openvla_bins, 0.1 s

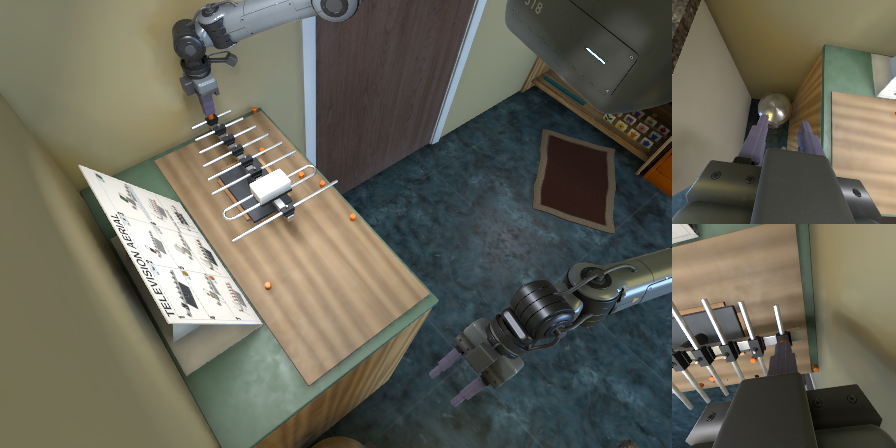R -342 -307 1152, -4 53 85, -60 -69 41, 0. L 193 275 736, -56 71 43, -56 -71 42, 44. Base. Camera 967, 4 -54 -84

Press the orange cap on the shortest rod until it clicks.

127 125 127 128 128 128 0 128 128 128 128 128 128 118 128 128 128
